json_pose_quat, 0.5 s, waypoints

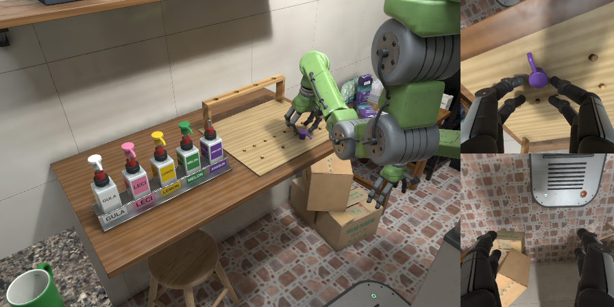R 251 -188 713, 0 0 -100, 0 100 0, 126, tips 18 -74 147, 18 74 147, -18 74 147, -18 -74 147. L 511 28 953, 18 -5 -98, 27 96 0, 40, tips 19 28 146, 18 -28 146, -18 -28 146, -18 28 146. Base. Camera -244 773 1584, 70 -41 -58, -53 -85 -3
{"right": {"position": [0.251, -0.188, 0.713], "rotation": [0.001, 0.000, -1.000, 0.000], "gripper": 0.126, "thumb": [0.018, -0.074, 0.147], "index": [0.018, 0.074, 0.147], "middle": [-0.018, 0.074, 0.147], "ring": [-0.018, -0.074, 0.147]}, "left": {"position": [0.511, 0.028, 0.953], "rotation": [0.092, 0.133, 0.987, -0.014], "gripper": 0.040, "thumb": [0.019, 0.028, 0.146], "index": [0.018, -0.028, 0.146], "middle": [-0.018, -0.028, 0.146], "ring": [-0.018, 0.028, 0.146]}, "base": [0.000, 0.000, 0.000]}

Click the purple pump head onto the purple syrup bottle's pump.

{"right": {"rotation": [0.000, 0.000, -1.000, 0.000]}, "left": {"position": [0.512, 0.028, 0.953], "gripper": 0.012, "thumb": [0.019, 0.011, 0.142], "index": [0.018, -0.006, 0.140], "middle": [-0.018, -0.007, 0.141], "ring": [-0.018, 0.008, 0.141]}}
